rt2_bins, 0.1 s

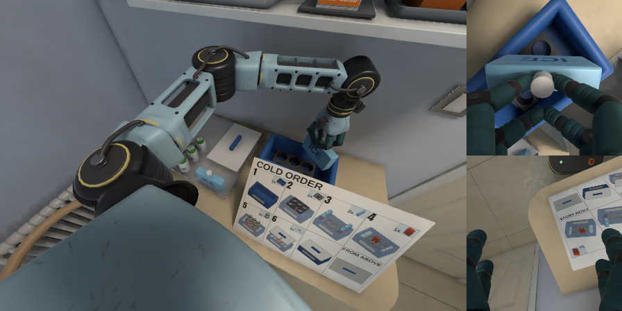R 353 -260 388, 0 0 -100, 0 100 0, 112, tips 19 -66 131, 19 66 131, -19 66 131, -19 -66 131. L 551 99 238, 11 -4 -99, -41 -91 -1, 15, tips 19 14 130, 19 -18 131, -19 -6 127, -19 5 127. Base. Head 46 53. Camera 106 53 625, 42 43 -80, 72 -70 0

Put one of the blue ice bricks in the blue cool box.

0 128 128 128 128 128 128 0 128 128 128 128 128 128 128 128 128 128 128 128 130 123 128 129 129 104 255 128 128 128 128 128 128 128 128 128 128 128 128 128 128 128 128 128
